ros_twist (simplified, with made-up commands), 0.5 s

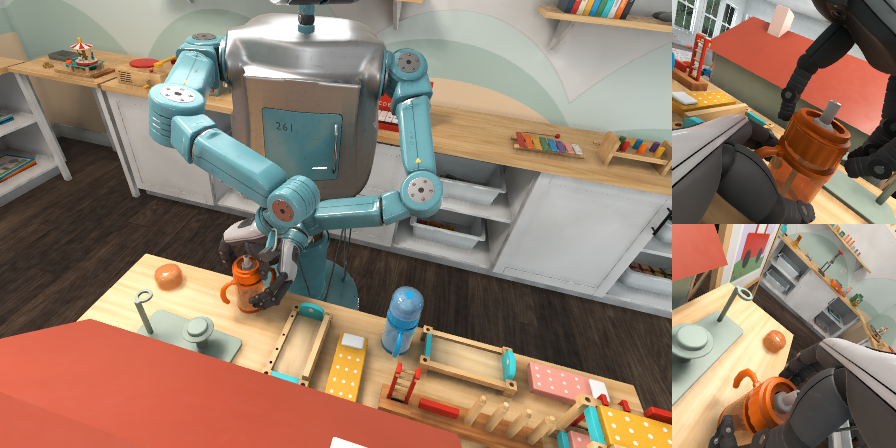R 484 -68 897, 0 0 -100, -37 -93 0, 64, tips 15 6 124, 21 86 125, 4 86 125. L 485 -64 829, 50 -76 -41, -84 -55 0, 52, tips 16 -11 124, 22 -77 125, 4 -79 125. Base. Camera 991 106 1440, -78 0 -63, -5 100 7

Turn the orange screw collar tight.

right_twist: {linear: {x: 0.000, y: 0.003, z: -0.001}, angular: {x: 0.00, y: -0.01, z: 1.82}}
right_gripper: {position: 0.064}
right_thumb: {thumb_x: 0.000, thumb_y: 0.000, thumb_z: 0.000}
right_index: {index_x: 0.000, index_y: 0.000, index_z: 0.000}
right_middle: {middle_x: 0.000, middle_y: 0.002, middle_z: 0.000}
left_twist: {linear: {x: 0.000, y: 0.000, z: 0.000}, angular: {x: 0.00, y: 0.00, z: 0.00}}
left_gripper: {position: 0.038}
left_thumb: {thumb_x: 0.000, thumb_y: 0.000, thumb_z: 0.000}
left_index: {index_x: 0.000, index_y: 0.000, index_z: 0.000}
left_middle: {middle_x: 0.000, middle_y: 0.000, middle_z: 0.000}
cmd_vel: {linear: {x: 0.000, y: 0.000}, angular: {z: 0.000}}
